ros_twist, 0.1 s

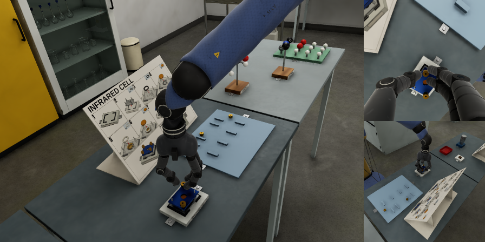R 841 230 61, 0 0 -100, -91 -41 0, 12, tips 0 -18 176, 15 16 178, -15 16 178. Camera 491 718 684, 46 -69 -57, -86 -49 -10

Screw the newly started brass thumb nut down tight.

twist: {linear: {x: -0.002, y: 0.008, z: -0.003}, angular: {x: 0.00, y: -0.04, z: 1.89}}
gripper: {position: 0.012}
thumb: {thumb_x: 0.000, thumb_y: 0.000, thumb_z: 0.000}
index: {index_x: 0.000, index_y: 0.000, index_z: 0.000}
middle: {middle_x: 0.000, middle_y: 0.000, middle_z: 0.000}
